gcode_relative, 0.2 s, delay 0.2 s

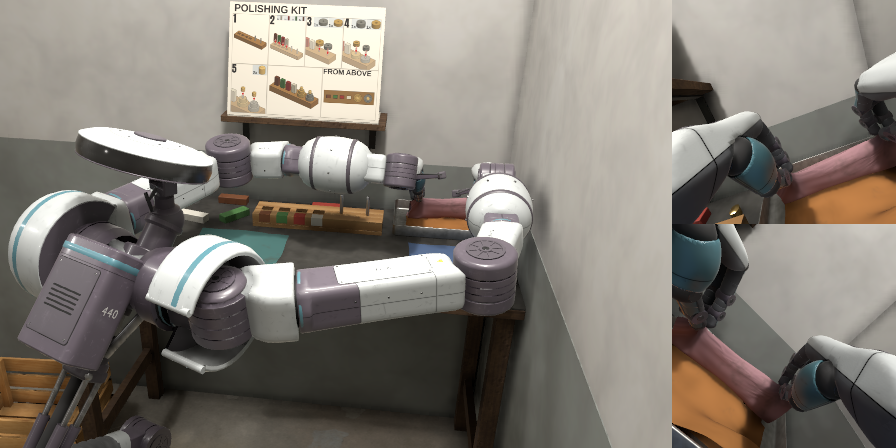R 1043 -385 899, 52 4 -86, 76 45 48, 0, tips 23 66 149, 29 83 153, 6 75 154. L 974 -215 898, 49 -1 -87, -77 -47 -43, 0, tips 21 -49 153, 29 -64 154, 6 -60 154. Base. Camera -586 -866 1582, 78 46 -43, 52 -85 3

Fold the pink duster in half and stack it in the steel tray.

T1 G91 G1 X-8.4 Y-3.2 Z-8.4 A-0.5 B1.4 C-0.4 S0.0
T2 G91 G1 X-6.4 Y-2.2 Z-8.5 A-0.5 B0.6 C-0.2 S0.0
